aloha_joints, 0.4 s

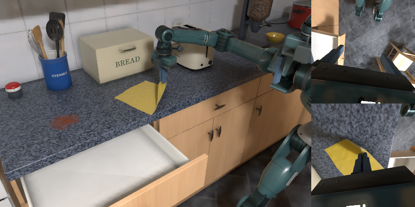R joints 61 94 -48 85 90 -102 -17, 340 -603 980, 1 -2 -100, -16 99 -2, 3. L joints 144 6 -102 78 -36 97 -111, 351 -31 1201, 0 0 -100, 0 100 0, 110. Torso joints 330. Camera 949 217 1503, -48 -69 -54, -82 57 -1
[2.516, 0.102, -1.787, 1.354, -0.636, 1.698, -1.932, 1.00, 1.065, 1.638, -0.841, 1.485, 1.570, -1.787, -0.305, 0.02, 0.330]

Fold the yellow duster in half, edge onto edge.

[2.516, 0.101, -1.787, 1.354, -0.636, 1.699, -1.932, 1.00, 1.077, 1.574, -0.801, 1.317, 1.490, -1.821, -0.137, 0.04, 0.330]
